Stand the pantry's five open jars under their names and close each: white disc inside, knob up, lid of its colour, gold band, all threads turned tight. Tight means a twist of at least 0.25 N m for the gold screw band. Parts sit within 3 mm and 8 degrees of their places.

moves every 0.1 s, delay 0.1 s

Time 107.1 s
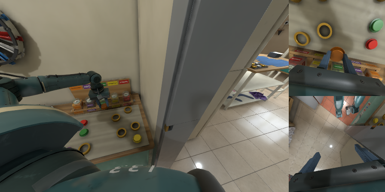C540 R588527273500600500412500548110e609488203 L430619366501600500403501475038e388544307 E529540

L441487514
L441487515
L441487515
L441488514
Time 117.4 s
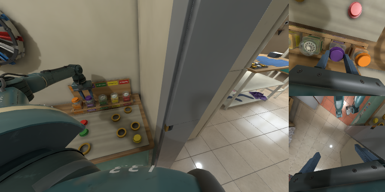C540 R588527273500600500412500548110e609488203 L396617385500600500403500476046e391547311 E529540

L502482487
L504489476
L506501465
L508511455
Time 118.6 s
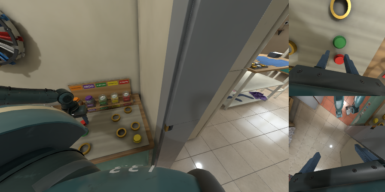C540 R588527273500600500412500548110e609488203 L405628334500600500403500475046e376528281 E529540

L503513486
L501506495
L500501499
hold
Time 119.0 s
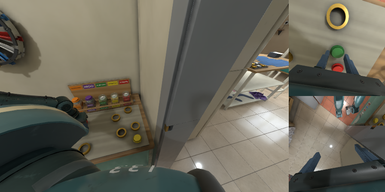C540 R588527273500600500412500548110e609488203 L406632328500600500403500475046e376527281 E529540

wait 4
L499507501500500501500
L498514501
L499515501
L500511500
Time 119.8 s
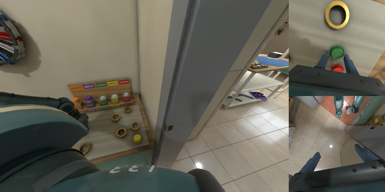C540 R588527273500600500412500548110e609488203 L406635329500600500403500475046e377528283 E529540

L500506500
hold
hold
hold
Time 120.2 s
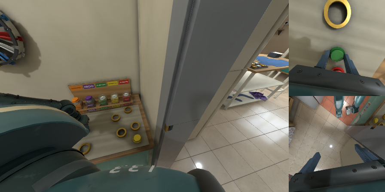C540 R588527273500600500412500548110e609488203 L406638329500600500403500475046e377529285 E529540

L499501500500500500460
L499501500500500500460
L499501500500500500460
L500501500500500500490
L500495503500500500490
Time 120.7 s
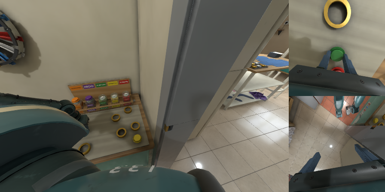C540 R588527273500600500412500548110e609488203 L406638329500600500403500475039e377529284 E529540

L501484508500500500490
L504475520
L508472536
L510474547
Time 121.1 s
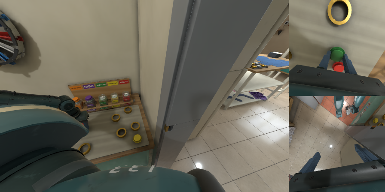C540 R588527273500600500412500548110e609488203 L407632333500600500403500475038e377528283 E529540

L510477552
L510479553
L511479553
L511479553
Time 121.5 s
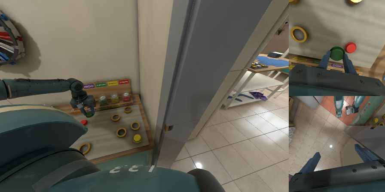C540 R588527273500600500412500548110e609488203 L411621355500600500403500475040e380536293 E529540

L511479554
L510483551
L510487550e530514536
L507496539
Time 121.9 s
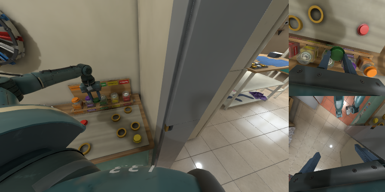C540 R588527273500600500412500548110e609488203 L416612379501600499403500475038e389545309 E529540

L504505525
L501510512
hold
hold
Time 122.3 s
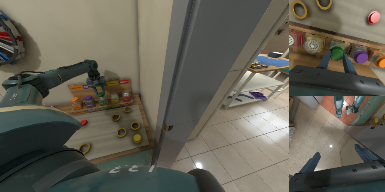C540 R588527273500600500412500548110e609488203 L418613391500600500403500475038e398548318 E529540

hold
hold
hold
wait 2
L500502500
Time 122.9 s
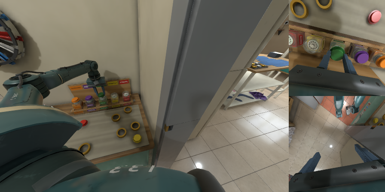C540 R588527273500600500412500548110e609488203 L418613391500600500403500475038e398548318 E529540

L500504501
L500505501
L500504500
L500504500
